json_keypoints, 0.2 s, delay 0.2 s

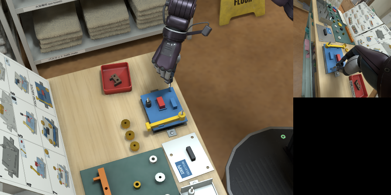R 465 -165 939, 0 0 -100, 73 68 0, 3, tips 13 30 104, 13 52 105, 6 38 52, -8 35 47, -18 35 43. Base. Camera 766 552 1923, -18 -56 -81, -94 34 -3
{"arm": {"points": [465.6, -164.7, 1058.9, 457.1, -172.4, 938.9, 473.8, -156.8, 938.9], "thumb": [13.1, 29.5, 103.9], "index": [13.4, 52.0, 105.3], "middle": [5.8, 38.0, 52.4], "ring": [-8.3, 35.3, 47.1], "little": [-18.4, 34.8, 42.8]}, "base": [0.0, 0.0, 0.000]}

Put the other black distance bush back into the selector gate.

{"arm": {"points": [466.0, -164.3, 1053.8, 457.8, -171.4, 933.9, 472.2, -157.6, 933.7], "thumb": [14.6, 40.2, 100.1], "index": [14.9, 41.9, 101.8], "middle": [5.8, 38.0, 52.3], "ring": [-8.3, 35.4, 47.0], "little": [-18.1, 34.8, 42.6]}, "base": [-0.2, 0.0, 0.000]}
